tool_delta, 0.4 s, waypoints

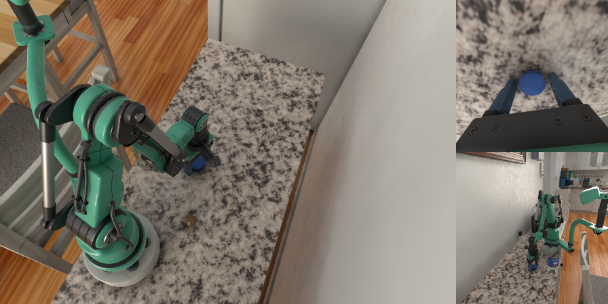R -35 700 365, 0 100 0, -65 0 -76, 52. Camera 1534, 5 87 49, 100 -6 0

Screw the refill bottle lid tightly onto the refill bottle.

R500500500501500500460
